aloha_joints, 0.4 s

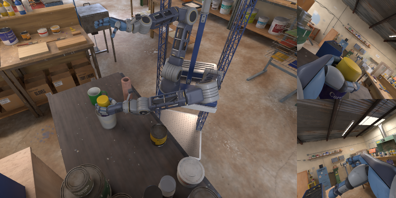R joints 19 -31 -24 122 48 -17 5, 440 -462 460, 92 -35 -16, -26 -88 39, 81, tips 13 -10 103, 18 89 104, 3 90 105, -11 90 102. L joints -6 61 64 84 -43 -19 77, 649 -443 176, -35 -94 -1, -94 35 0, 50, tips 13 -7 104, 17 -69 105, 3 -69 105, -11 -70 102. Torso joints 649. Camera 1144 -76 803, -67 -16 -73, -24 97 0
[-0.112, 1.070, 1.125, 1.460, -0.754, -0.330, 1.338, 0.62, 0.013, -0.007, 0.104, 0.017, -0.069, 0.105, 0.003, -0.069, 0.105, -0.011, -0.070, 0.102, 0.336, -0.544, -0.418, 2.122, 0.833, -0.298, 0.093, 1.00, 0.013, -0.010, 0.103, 0.018, 0.089, 0.104, 0.003, 0.090, 0.105, -0.011, 0.090, 0.102, 0.649]

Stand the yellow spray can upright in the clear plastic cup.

[-0.109, 1.069, 1.130, 1.456, -0.758, -0.317, 1.343, 0.65, 0.013, -0.004, 0.104, 0.017, -0.072, 0.105, 0.003, -0.071, 0.105, -0.011, -0.073, 0.102, 0.339, -0.542, -0.415, 2.120, 0.836, -0.297, 0.092, 1.00, 0.013, -0.010, 0.103, 0.018, 0.089, 0.104, 0.003, 0.090, 0.105, -0.011, 0.090, 0.102, 0.649]
